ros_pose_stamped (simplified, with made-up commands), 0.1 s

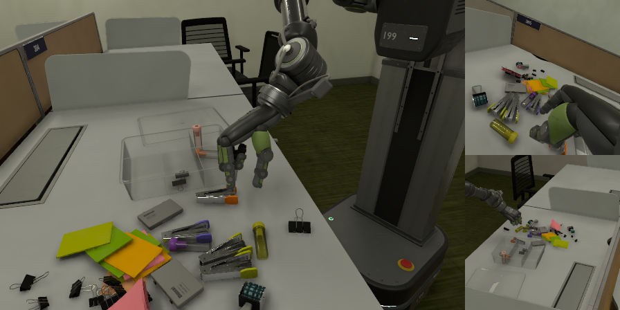R 642 40 89, 20 29 -93, 85 -52 2, 18, tips 16 26 114, 18 71 113, 6 50 71, -12 46 63, -26 44 58. Camera 912 377 381, -52 -70 -49, -79 61 -3
pose: {position: {x: 0.6419, y: 0.0396, z: 0.0890}, orientation: {x: -0.856, y: -0.484, z: -0.163, w: 0.080}}
gripper: {position: 0.0178}
thumb: {thumb_x: 0.0159, thumb_y: 0.0262, thumb_z: 0.1136}
index: {index_x: 0.0180, index_y: 0.0707, index_z: 0.1131}
middle: {middle_x: 0.0062, middle_y: 0.0498, middle_z: 0.0709}
ring: {ring_x: -0.0119, ring_y: 0.0463, ring_z: 0.0631}
little: {little_x: -0.0259, little_y: 0.0436, little_z: 0.0578}

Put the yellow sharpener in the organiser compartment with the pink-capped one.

pose: {position: {x: 0.6475, y: 0.0553, z: 0.0811}, orientation: {x: -0.870, y: -0.452, z: -0.176, w: 0.081}}
gripper: {position: 0.0181}
thumb: {thumb_x: 0.0160, thumb_y: 0.0262, thumb_z: 0.1136}
index: {index_x: 0.0174, index_y: 0.0741, index_z: 0.1131}
middle: {middle_x: 0.0063, middle_y: 0.0498, middle_z: 0.0710}
ring: {ring_x: -0.0120, ring_y: 0.0463, ring_z: 0.0632}
little: {little_x: -0.0258, little_y: 0.0438, little_z: 0.0575}
